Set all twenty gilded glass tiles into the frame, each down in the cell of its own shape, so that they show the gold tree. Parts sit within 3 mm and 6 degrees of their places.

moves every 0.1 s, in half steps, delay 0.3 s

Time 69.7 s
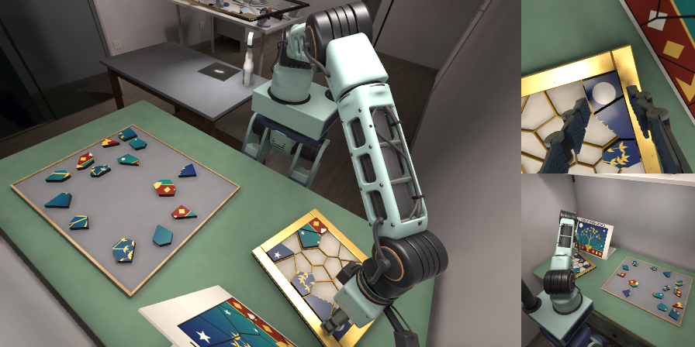C546 R559644288501600499419501441052e536531361

R413498568500522500500
R415498567502522501500
R413500568503522499500
R414500569503522499500
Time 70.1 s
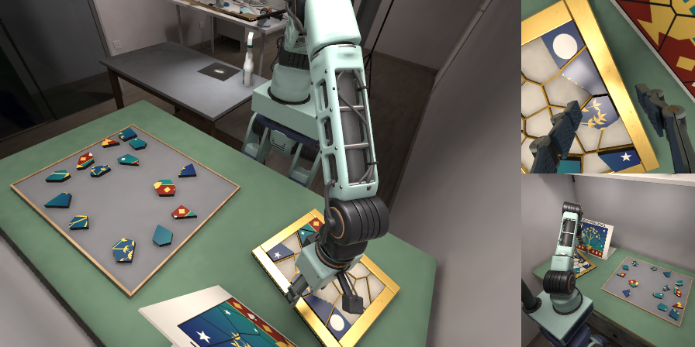C546 R541641301501600499411501455075e527518368

R413500568502522501500
R413500568502522501500
R414500569500522500500
R412500570500522500500
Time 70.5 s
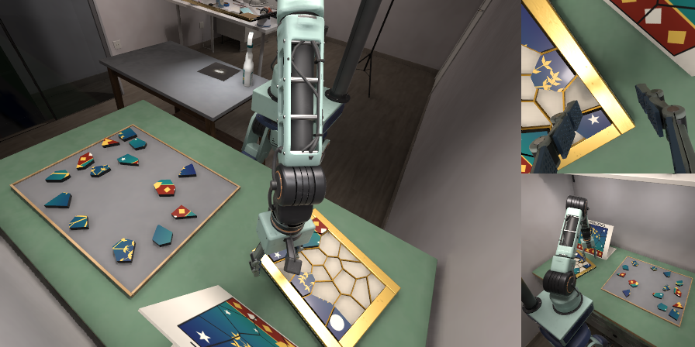C546 R525641314501600499405501468075e518509377

R413500568502522501500
R415500567502522501500
R414500569502522501500
R412500570500522500500
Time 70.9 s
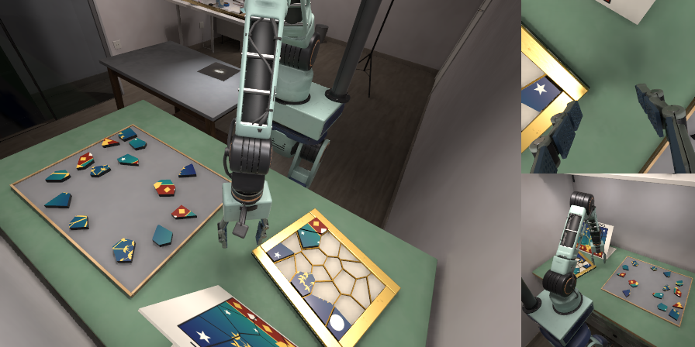C546 R503641331501600499401501487075e509503385

R413500568501522498500
R412500570503522499500
R414500571502522501500
R414500569500522500500
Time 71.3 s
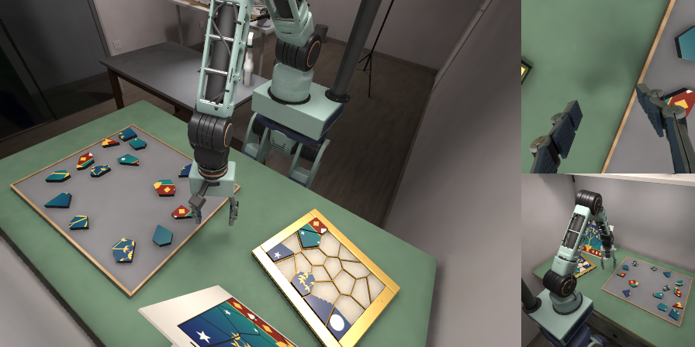C546 R484641346501600499400501503075e501500393

R415500567500522500500
R415500567502522501500
R413500568502522501500
R412500570502522501500
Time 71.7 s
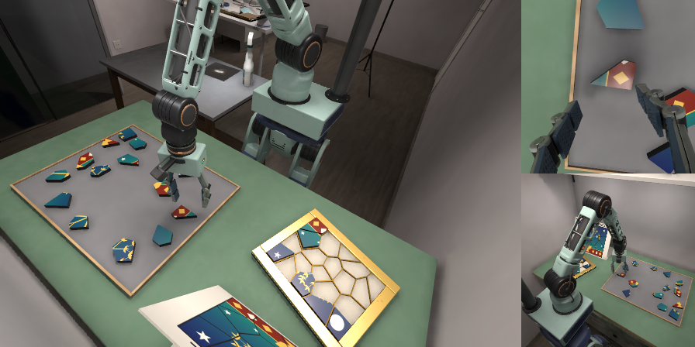C546 R465641361502600499402502520075e492499402

R413500573500522500500
R414500569500522500500
R413502568502522501500
R415504567502522501500
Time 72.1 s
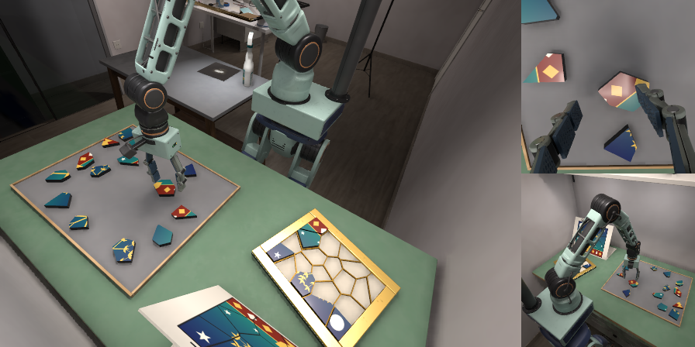C546 R446641376501600500407502536075e484500411

R412506570501522503500
R417512568499522502500
R420516565500520500500
R429518556500518500500
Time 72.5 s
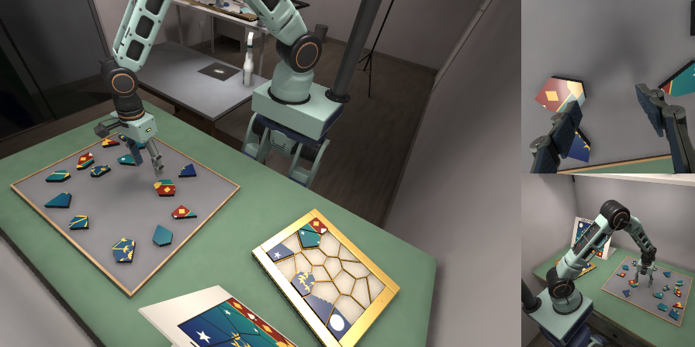C546 R427642390502600500414502551075e475503419

R446514542501514503500
R469510526501508503500
R487504510
hold
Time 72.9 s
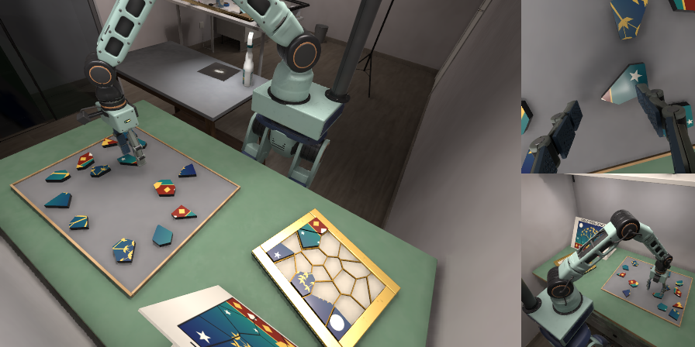C546 R411645404502600499423502564075e467511425

R500500500
hold
hold
R498508499
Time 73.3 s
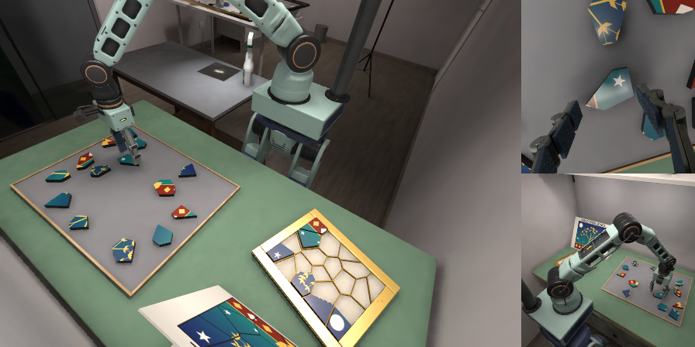C546 R408646406501600499424501565075e465513427

R496516498
R498518499
R500516500
R500510500
R498506499
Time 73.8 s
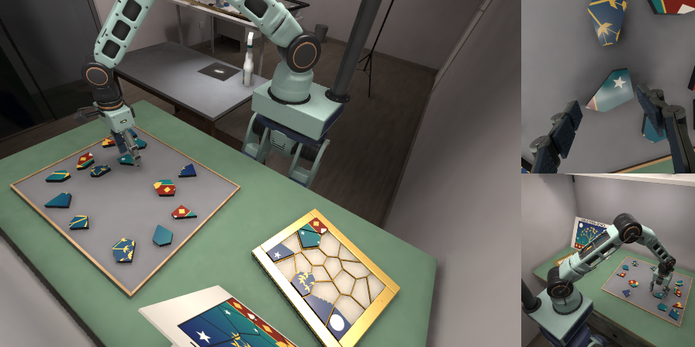C546 R407648405501600500424501565075e464514426

hold
hold
R500500500500500500487
hold
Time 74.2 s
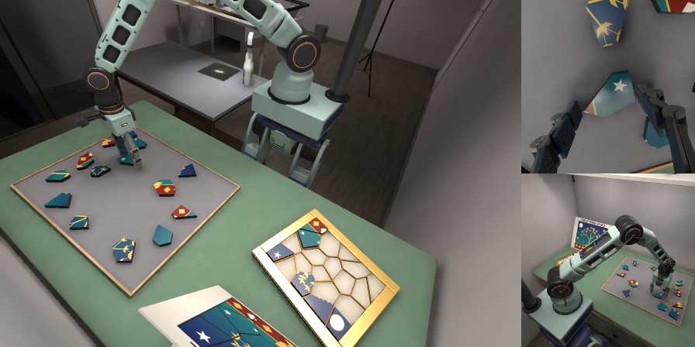C546 R407650405501600500424501565075e463516426

hold
hold
hold
R500494500
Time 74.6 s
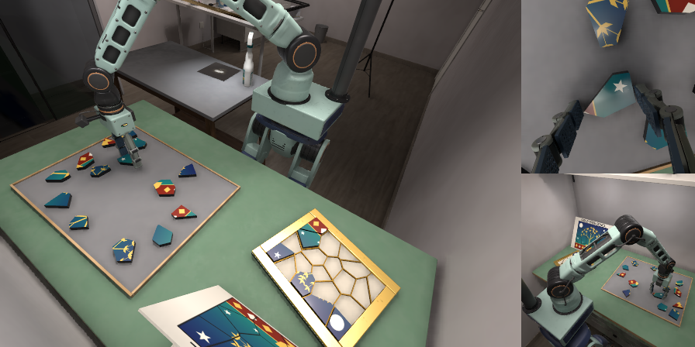C546 R407650405501600500424501565072e463516426

R502484501
R505472498
R514462493500498500500
R536460479500492500500
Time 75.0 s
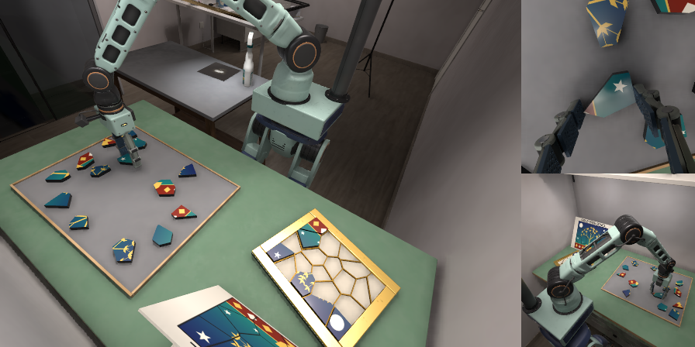C546 R407650405501600500424501565067e463516426

R555464465500486500500
R575478455500482500500
R589490448501478498500
R595496444501478498500
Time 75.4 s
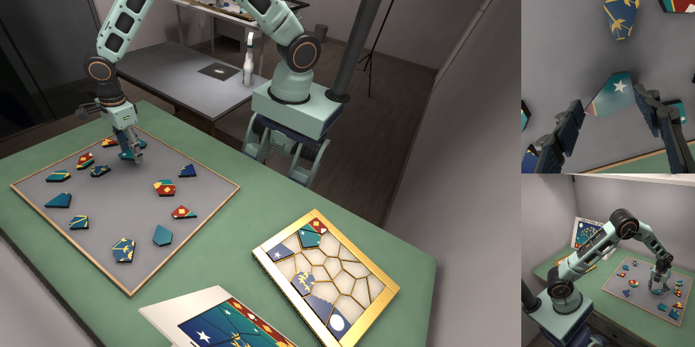C546 R413642403500600499422501562067e468509426

R595498444501478498500
R594500446498478499500
R595500444498476499500
R594500446501476498500
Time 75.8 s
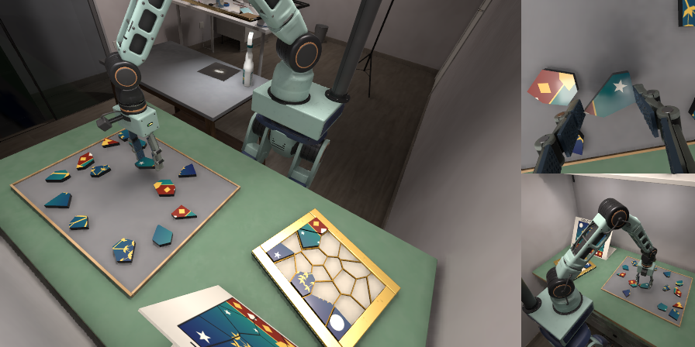C546 R432640392500600500413500549067e477501421

R593500445501478498500
R594500446498478499500
R593498445498478499500
R594500446501478498500
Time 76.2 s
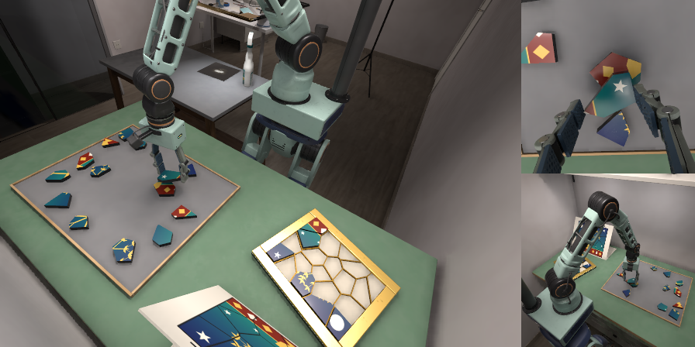C546 R450640381500600500406500535067e486496414

R593500445500478500500
R593500445500478500500
R595500444498476499500
R594500446499478497500
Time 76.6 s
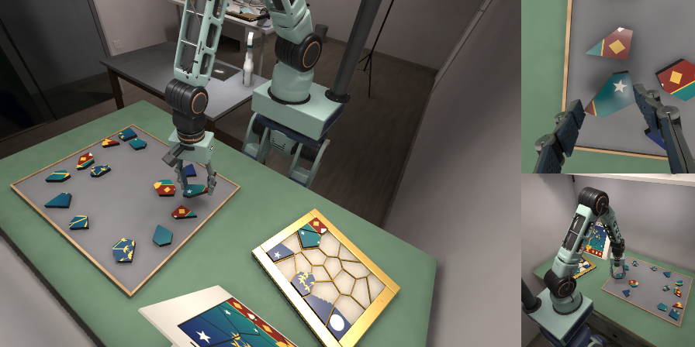C546 R473640368501600500401501517067e495494407

R594500446501478498500
R594500446500476500500
R595500444500476500500
R595498444498478499500
